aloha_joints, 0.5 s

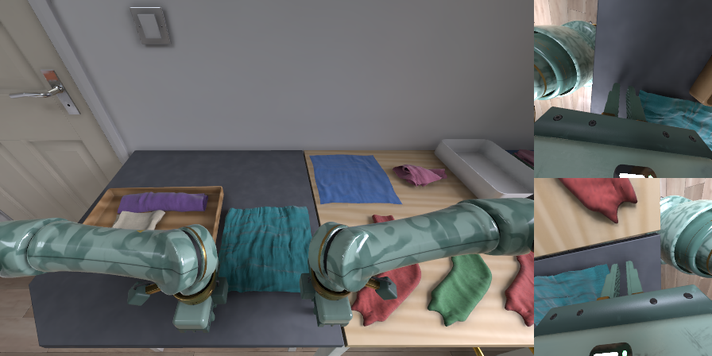R joints 88 34 -100 131 99 -103 41, 347 -104 17, 2 0 -100, -100 -2 -2, 13. L joints 79 36 -92 133 103 -111 42, 336 114 17, -1 0 -100, 100 0 -1, 13. Torso joints 240. Base. Head 0 42. Camera 193 0 500, 74 0 -67, 0 -100 0
[1.378, 0.635, -1.598, 2.313, 1.792, -1.944, 0.736, 0.12, 1.528, 0.586, -1.745, 2.285, 1.736, -1.792, 0.708, 0.12, 0.240, 0.000, 0.000, 0.000, -0.002, 0.733]

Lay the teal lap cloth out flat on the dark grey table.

[1.427, 0.640, -1.592, 2.339, 1.851, -1.953, 0.759, 0.14, 1.575, 0.593, -1.730, 2.305, 1.799, -1.801, 0.716, 0.14, 0.240, 0.000, 0.000, 0.000, -0.002, 0.734]
